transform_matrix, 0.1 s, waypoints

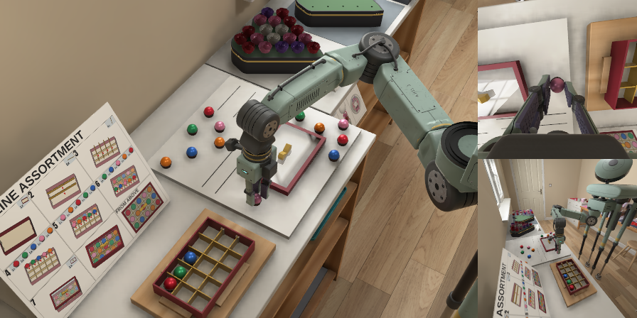R 635 125 70, 0 0 -100, 14 99 0, 26. Base. Camera 221 900 1183, 34 -57 -75, -86 -51 0
matrix: -0.991 0.136 -0.002 0.635 0.136 0.991 0.002 0.125 0.002 0.002 -1.000 0.070; gripper: 0.026
base: 0.000 0.000 0.000

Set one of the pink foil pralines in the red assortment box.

matrix: -0.991 0.136 -0.002 0.637 0.136 0.991 0.002 0.130 0.003 0.002 -1.000 0.082; gripper: 0.022
